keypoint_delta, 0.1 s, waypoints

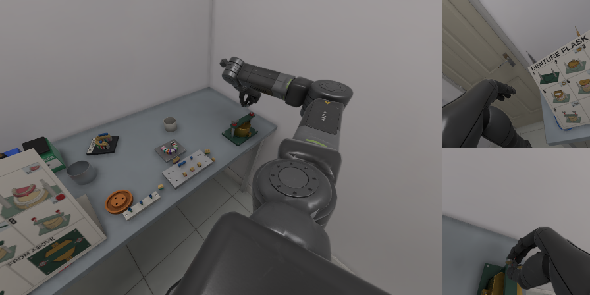R 151 403 692, 2 98 19, 86 -11 49, 10, tips 14 33 125, 24 56 126, 7 59 125, -10 42 58, -21 41 53. L -491 252 -215, -30 94 17, 81 34 -47, 96, tips 15 12 123, 21 -106 124, 4 -106 125, -13 -107 122, -28 -104 102. Base. Head -60 43. Camera 1318, 6 71 70, 100 -9 0

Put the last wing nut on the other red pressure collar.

R537508523508502472494507458t501506499i499497499m500497499r500500499l500499500 L498500500503500500502501501 B500500500
